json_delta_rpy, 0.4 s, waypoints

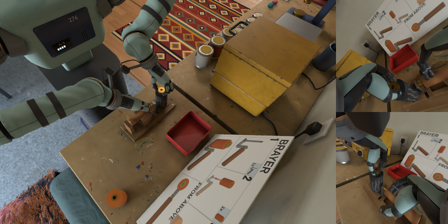R 434 41 100, -27 46 -84, 92 38 -9, 40, tips 13 13 104, 18 65 105, 4 65 105. L 459 128 118, 0 -2 -100, -94 -33 1, 19, tips 14 -23 104, 18 -52 104, 3 -56 105. Base. Camera 735 -135 644, -32 36 -88, 70 71 4

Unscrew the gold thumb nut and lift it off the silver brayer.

{"right": {"position": {"x": 0.0, "y": -0.3, "z": -0.1}, "grip": 0.50, "thumb": {"thumb_x": 0.1, "thumb_y": -0.1, "thumb_z": 0.0}, "index": {"index_x": 0.0, "index_y": 0.2, "index_z": 0.0}, "middle": {"middle_x": 0.0, "middle_y": 0.1, "middle_z": 0.1}}, "left": {"position": {"x": -0.7, "y": 1.5, "z": -0.5}, "rotation": {"roll": 1.2, "pitch": -0.2, "yaw": 48.7}, "grip": 0.04, "thumb": {"thumb_x": -0.5, "thumb_y": -6.9, "thumb_z": -1.8}, "index": {"index_x": 0.0, "index_y": 3.1, "index_z": -1.0}, "middle": {"middle_x": 0.6, "middle_y": 2.8, "middle_z": -0.8}}}
